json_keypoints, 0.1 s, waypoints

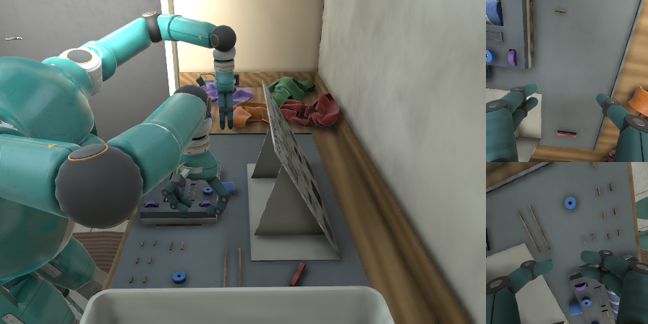R 411 -137 116, 0 0 -100, -95 30 0, 36, tips 0 -27 129, 12 26 131, -12 26 131. L 460 322 134, 1 -1 -100, -5 100 -1, 90, tips 0 54 146, 12 -52 147, -12 -53 147. Base. Camera 490 -807 606, 2 87 -49, 100 -2 0
{"right": {"points": [410.6, -136.4, 235.9, 437.6, -145.4, 116.0, 384.3, -128.6, 115.8], "thumb": [0.0, -27.0, 129.4], "index": [11.5, 25.9, 130.6], "middle": [-11.5, 26.1, 130.7]}, "left": {"points": [459.2, 323.5, 254.5, 456.9, 377.2, 133.9, 462.8, 267.5, 135.0], "thumb": [0.0, 54.2, 145.9], "index": [11.5, -52.5, 147.1], "middle": [-11.5, -53.0, 146.6]}, "base": [0.0, 0.0, 0.000]}

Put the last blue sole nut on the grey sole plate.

{"right": {"points": [403.1, -157.5, 200.3, 430.9, -151.8, 80.3, 375.9, -164.2, 80.2], "thumb": [0.0, -27.5, 129.4], "index": [11.5, 26.0, 130.5], "middle": [-11.5, 26.2, 130.6]}, "left": {"points": [459.3, 323.4, 254.0, 456.9, 377.3, 133.5, 462.9, 267.5, 134.5], "thumb": [0.0, 54.2, 145.8], "middle": [-11.5, -52.7, 147.2]}, "base": [-0.1, 0.0, 0.000]}
